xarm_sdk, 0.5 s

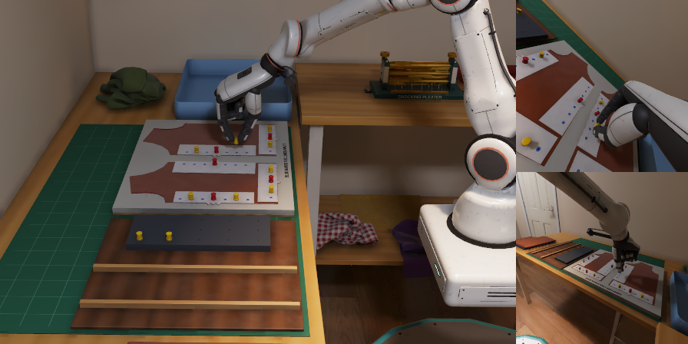R 617 -310 68, 4 -11 -99, 100 1 4, 0, tips 22 53 176, 23 80 178, 9 64 89, -14 61 79, -31 59 72. Base. Camera 563 1293 785, 0 -89 -46, -100 0 1
arm.set_servo_cartesian([617.1, -310.0, 68.5, 177.6, 6.4, 90.1])
arm.set_gripper_position(0)
arm.move_thumb(21.6, 52.8, 176.1)
arm.move_index(23.0, 79.8, 178.2)
arm.move_middle(9.5, 64.1, 88.8)
arm.move_ring(-14.1, 61.3, 79.2)
arm.move_little(-31.2, 59.4, 71.8)
base.move(0.0, 0.0, 0.0)

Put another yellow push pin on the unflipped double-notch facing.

arm.set_servo_cartesian([617.4, -309.0, 62.3, 177.6, 7.0, 90.0])
arm.move_thumb(23.5, 71.5, 169.6)
arm.move_index(26.1, 60.9, 171.3)
arm.move_middle(9.4, 63.6, 88.8)
arm.move_ring(-14.6, 61.0, 79.2)
arm.move_little(-30.5, 59.0, 72.3)
base.move(0.2, 0.0, 0.0)
